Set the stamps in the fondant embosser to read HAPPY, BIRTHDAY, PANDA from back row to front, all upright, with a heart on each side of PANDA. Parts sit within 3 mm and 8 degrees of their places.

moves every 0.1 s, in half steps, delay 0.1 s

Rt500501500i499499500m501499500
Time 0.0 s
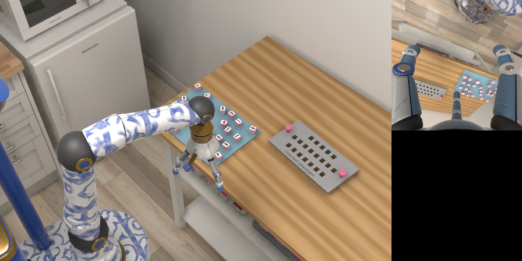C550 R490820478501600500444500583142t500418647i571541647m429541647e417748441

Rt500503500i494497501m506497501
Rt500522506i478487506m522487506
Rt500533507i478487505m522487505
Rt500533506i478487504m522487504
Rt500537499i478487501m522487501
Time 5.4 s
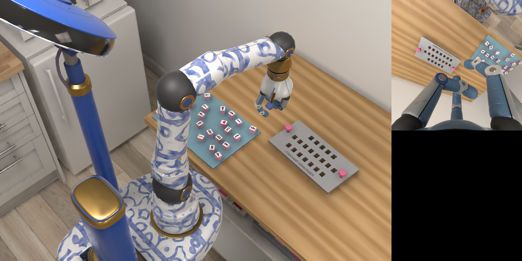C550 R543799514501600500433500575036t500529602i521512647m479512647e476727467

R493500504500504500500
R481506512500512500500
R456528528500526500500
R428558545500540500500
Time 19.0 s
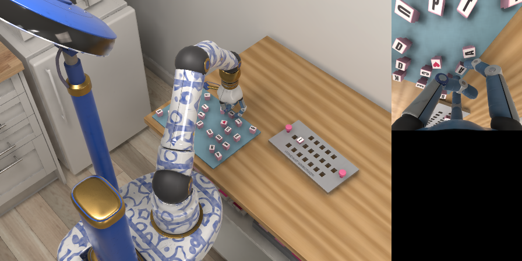C550 R513872578500600500575500566036t500529602i522512647m478512647e484756522

hold
hold
R500500500i495497501m505498501
hold
Rm505498501
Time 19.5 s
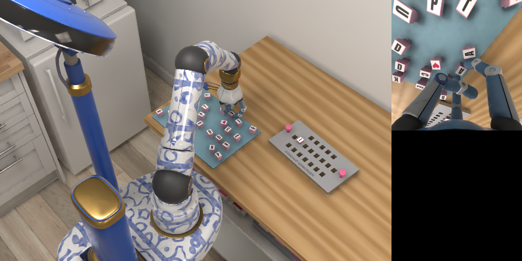C550 R513872578500600500575500566035t500529602i521512647m479512647e484757522

Ri495497500m505497500
Ri495498500m505497500
Rm505497500
Ri494499500m505498500
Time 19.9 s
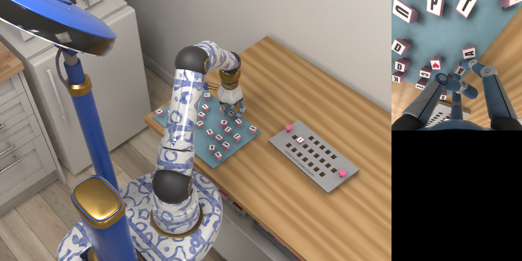C550 R513872578500600500575500566029t500529602i517509649m483509649e484756522

Ri494500500m506499500
Ri493500500m507500500
Ri491500498m508500499
hold
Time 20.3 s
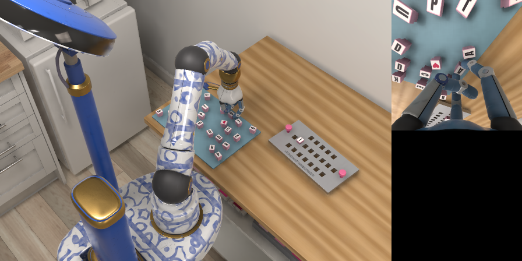C550 R513872578500600500575500566028t500529602i517509650m483508650e484756522

hold
R500472500
R501446499500498500500
R505448493500494500500
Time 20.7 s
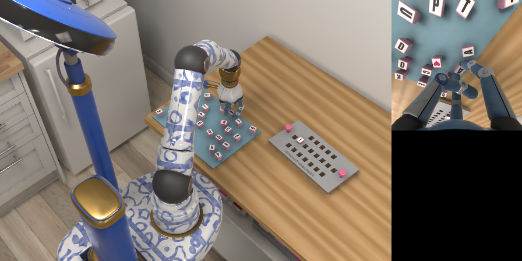C550 R513868578500600500575499566029t500529602i516510651m483509651e484755521

R515468487499488501500
R539484471499474501500
R562488453500456500500
R581494434500442500500
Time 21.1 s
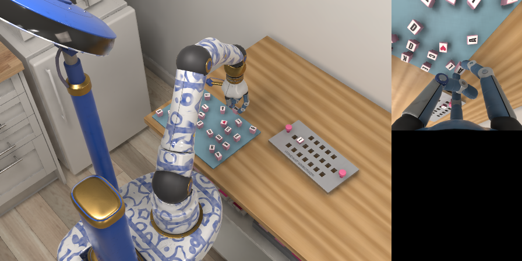C550 R518862574500600500565500576029t500529602i516510651m482509651e486751517

R592498426497434500500
R595500424497432500500
R597498422497430500500
R597498422500430500500
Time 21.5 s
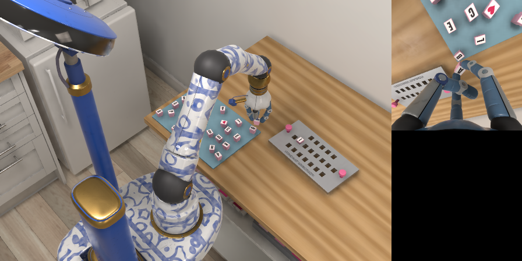C550 R538861558500600499521500598029t500529602i516510651m482509651e497748508

R597500422500430500500
R597502422497430500500
R595506424497430500500
R586514432499436499500
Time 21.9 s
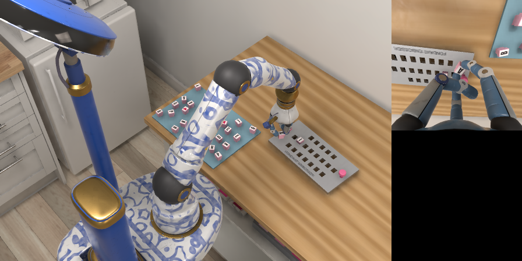C550 R559862541500600499469501595029t500529602i516510651m482509651e510749498

R573520444499448499500
R548518463499466499500
R524514482500482500500
R509508492500492500500
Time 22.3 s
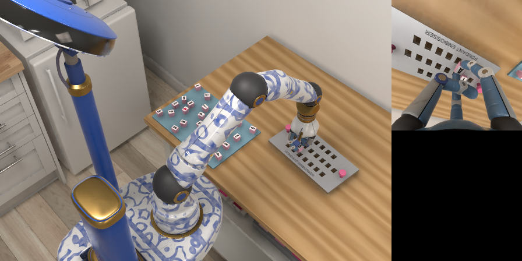C550 R572865531501600499440502580029t500529602i516510651m482509651e520753491

hold
hold
hold
R499502501500500497500
R497506503502498493500
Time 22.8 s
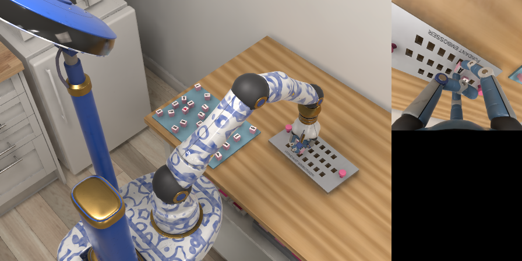C550 R573866530501600499438502579029t500529602i516510651m482509651e522754491

R496508501502498493500
R497510500
R500510500
R500510500
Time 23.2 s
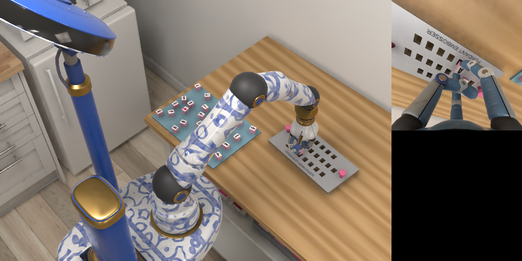C550 R573868531505600500438503578029t500529602i516510651m482509651e521753491

R500508500
R500506500
R501504499
R500506500
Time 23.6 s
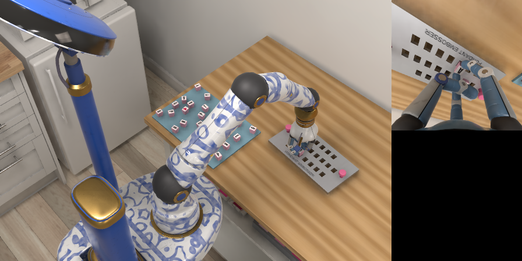C550 R573870531504600499438503578029t500529602i516510651m482509651e521754492

R500508500
R500510500
R500508500
hold
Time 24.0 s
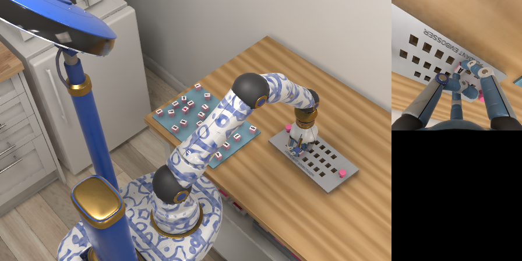C550 R573871531504600499438503578029t500529602i516510651m482509651e522755492

hold
hold
Ri497500499m502500499
Ri504502499m499501499
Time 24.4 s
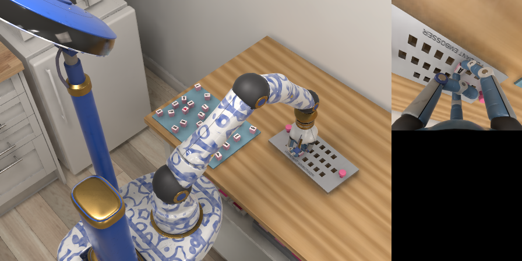C550 R573872531504600499438503578029t500529602i516510651m482509651e522755492

Ri505503499
Rm499501499
Rm500501499
Ri500500499m499501499
